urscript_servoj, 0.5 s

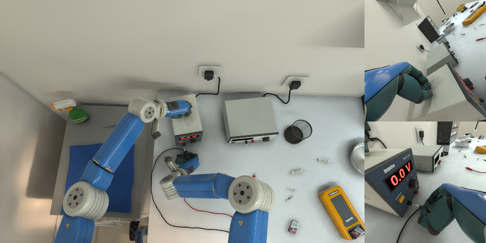R joints 89 35 -118 102 -135 74 26, 596 -121 773, 62 26 -74, 14 -96 -22, 0, tips 18 37 106, 19 55 108, 7 45 63. L joints 79 9 -50 32 93 -53 -43, 724 -118 916, 7 -16 -98, -39 90 -18, 6, tips 15 -38 124, 21 -58 125, 4 -58 126. Torso joints 557. Base. Camera 377 -113 1893, 31 0 -95, -3 -100 -1
servoj([1.5472, 0.6150, -2.0570, 1.7838, -2.3632, 1.2863, 0.4545]) # right
rq_move(255) # right
set_thumb([0.018, 0.037, 0.106]) # right
set_index([0.019, 0.055, 0.108]) # right
set_middle([0.007, 0.045, 0.063]) # right
servoj([1.3796, 0.1597, -0.8699, 0.5613, 1.6147, -0.9302, -0.7472]) # left
rq_move(240) # left
set_thumb([0.015, -0.038, 0.124]) # left
set_index([0.021, -0.058, 0.125]) # left
set_middle([0.004, -0.058, 0.126]) # left
set_torso([0.557])
set_base([0.000, 0.000, 0.0000])

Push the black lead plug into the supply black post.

servoj([1.5509, 0.6192, -2.0533, 1.7615, -2.3230, 1.2620, 0.3998]) # right
set_thumb([0.022, 0.062, 0.088]) # right
set_index([0.025, 0.030, 0.088]) # right
set_middle([0.007, 0.044, 0.063]) # right
servoj([1.3796, 0.1324, -0.8618, 0.5053, 1.6258, -0.9259, -0.7888]) # left
rq_move(215) # left
set_thumb([0.016, -0.028, 0.127]) # left
set_middle([0.004, -0.058, 0.125]) # left
set_base([0.000, 0.000, 0.0004])
